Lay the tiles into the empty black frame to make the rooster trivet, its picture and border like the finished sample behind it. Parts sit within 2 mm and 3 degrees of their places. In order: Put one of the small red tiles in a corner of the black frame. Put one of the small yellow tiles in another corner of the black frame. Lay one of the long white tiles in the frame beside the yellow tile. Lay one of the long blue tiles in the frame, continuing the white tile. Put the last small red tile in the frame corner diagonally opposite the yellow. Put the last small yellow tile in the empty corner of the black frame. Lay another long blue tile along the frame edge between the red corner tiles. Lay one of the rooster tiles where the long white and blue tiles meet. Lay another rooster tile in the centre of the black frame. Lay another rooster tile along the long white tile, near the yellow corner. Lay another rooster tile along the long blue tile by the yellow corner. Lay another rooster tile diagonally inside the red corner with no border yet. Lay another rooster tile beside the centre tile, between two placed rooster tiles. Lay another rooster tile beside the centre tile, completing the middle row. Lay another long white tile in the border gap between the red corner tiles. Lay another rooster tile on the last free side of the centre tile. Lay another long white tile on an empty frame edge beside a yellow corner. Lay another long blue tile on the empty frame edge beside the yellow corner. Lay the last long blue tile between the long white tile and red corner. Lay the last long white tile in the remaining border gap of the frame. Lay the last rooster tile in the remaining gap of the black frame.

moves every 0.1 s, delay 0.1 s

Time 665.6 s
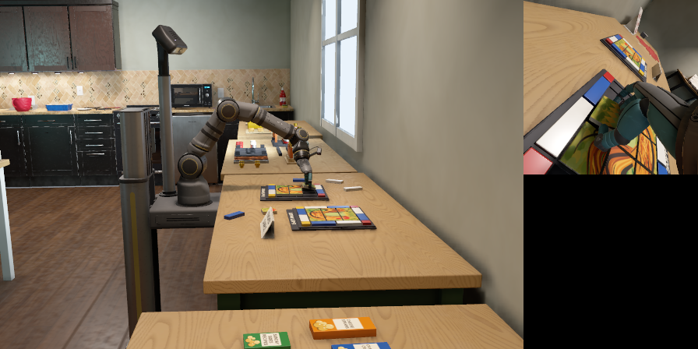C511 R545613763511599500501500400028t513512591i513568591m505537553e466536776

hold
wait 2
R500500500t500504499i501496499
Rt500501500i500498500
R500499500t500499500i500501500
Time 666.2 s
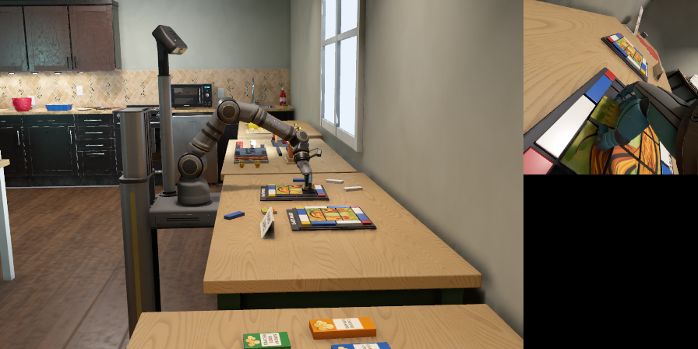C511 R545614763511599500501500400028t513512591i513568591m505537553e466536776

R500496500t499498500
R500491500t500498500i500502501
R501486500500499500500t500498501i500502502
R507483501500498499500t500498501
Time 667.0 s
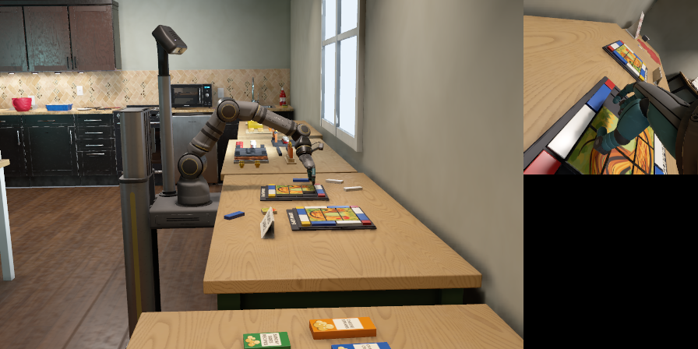C511 R549608764513599501505500400033t513508592i513571593m505536556e466536777

R557500519501490489500m500500504
R561501521502489489500
R561501520502489489500
R557505519502490489500
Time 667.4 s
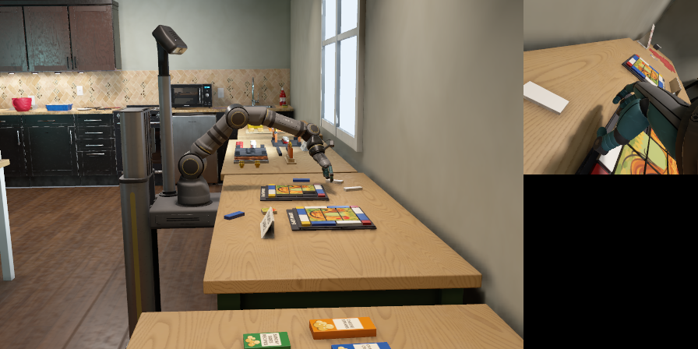C511 R568607771523597504516500401033t513508592i513571593m505536562e476544779

R551510516502491490500
R539514513502493492500
R528515509501495494500
R515512505501497496500
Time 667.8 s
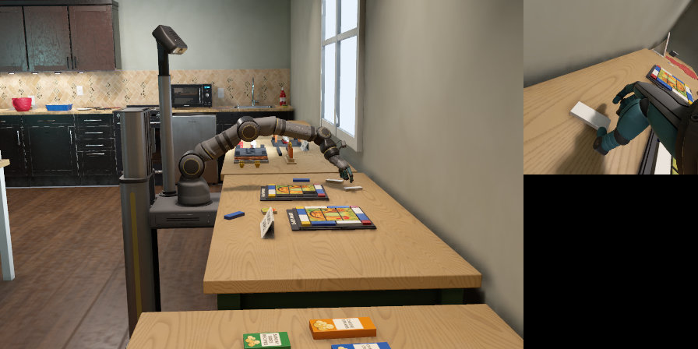C511 R587610777533594509526500404033t513508592i513571593m505536562e485557781

R507509502
R502506500
hold
hold
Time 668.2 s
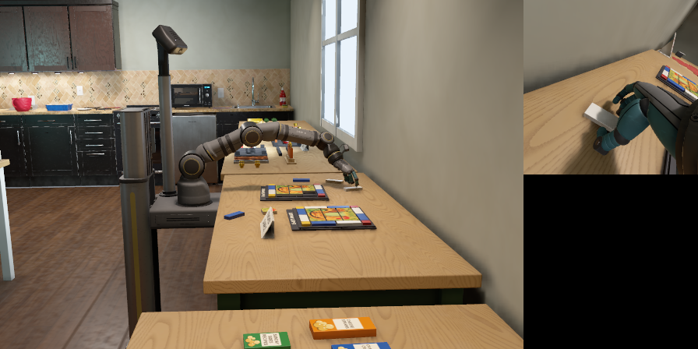C511 R591614778536593511529500404033t513508592i513571593m505536562e487561782

hold
hold
R500502499t501505498i500495498
R500505499i501490498
R500507499i500494499
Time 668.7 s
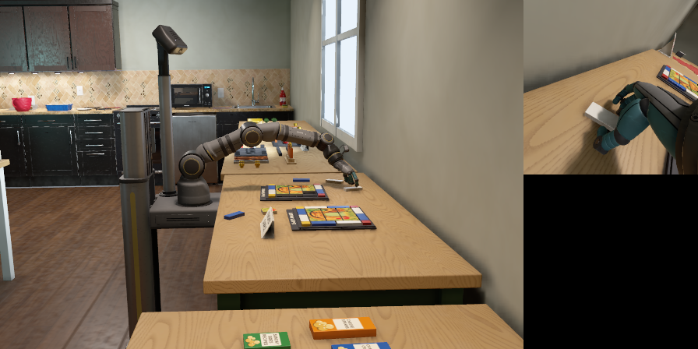C511 R591615778536593511529500404029t513510591i513568592m505536562e488561782

R500508499t500505500i500497500
R500508499i500498500e502503497
R500508499e502503497
Rt500502500e501502497
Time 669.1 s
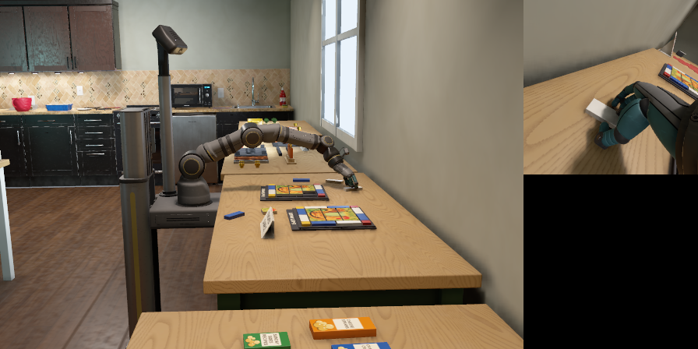C511 R591618778536593511529500404021t513515591i514562592m505536562e488562782

R500502500t500498500
Rt500501499i500496499m500500499
Rt500501500i500499500m500501500
Rt500502499i500498499
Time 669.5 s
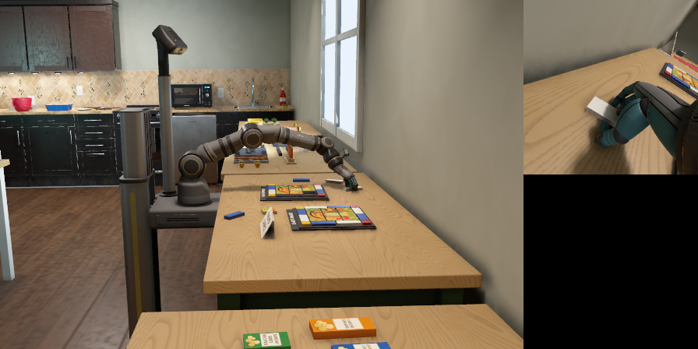C511 R591619778536593511529500404019t513516590i514560591m505536562e488563781

Rt500502500i500498500m500500501
Rt501507500i501494500
Rt501511500i500496500
Rt501510500i500495500
Rt500499499i500498499m500500499
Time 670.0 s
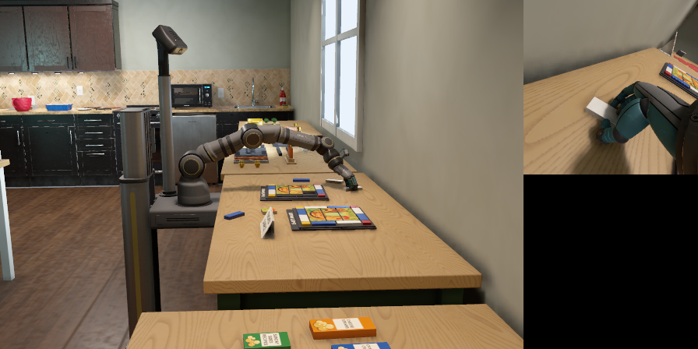C511 R591619778536593511529500404012t514521591i514556592m505536563e488563781

Rt500499498i501495497m500500498
Rt500500498i501494497m500500497
R500497500t501504498m500500497
R498492500i501496499m500500497
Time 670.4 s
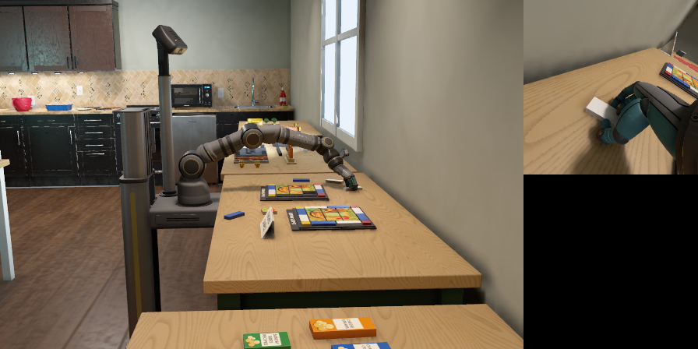C511 R591619778536593511529500404013t514520590i515555591m505536561e488563781

R492485500500501501500t500504499i501495499m500500497
R482480501500502502500
R467478503499504503500m500500497
R453478505499506503500
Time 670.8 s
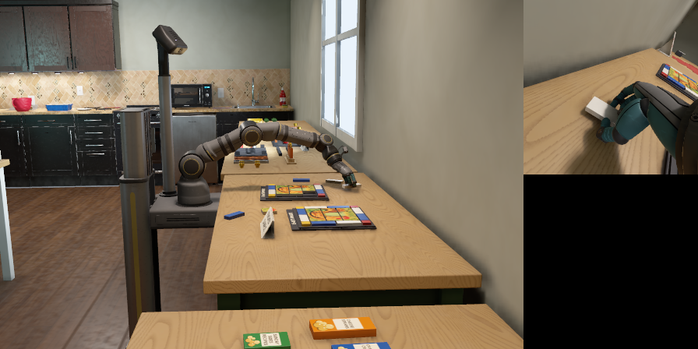C511 R588615779535593511528500404012t514521591i515556592m505537557e486559781

R440481507499508504500
R430486508499509505500m500500498
R425491508499509506500
R423496508499510507500
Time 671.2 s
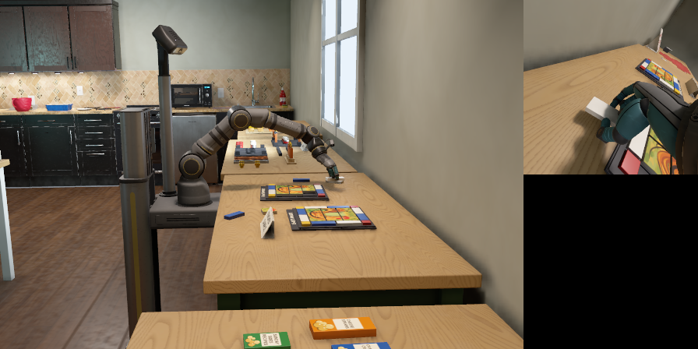C511 R569608781532594507520500402012t514522591i515556592m505537555e474543782

R423498507499510507500m500501499
R424500508499510507500
R430500507499509506500
R438501506500508506500
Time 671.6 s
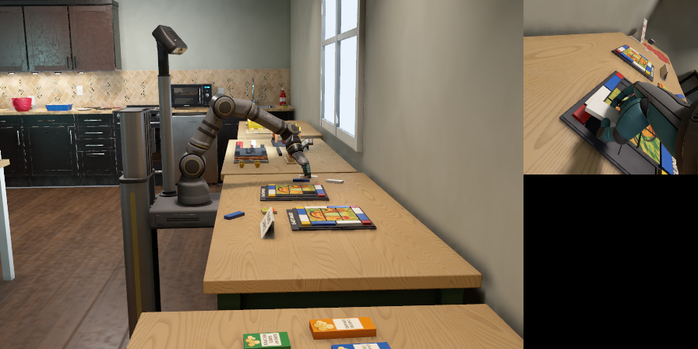C511 R542607784527596502509500400012t514522591i515556592m505537553e458532783

R453504505500506505500
R467507503500505504500
R482508502
R492507501
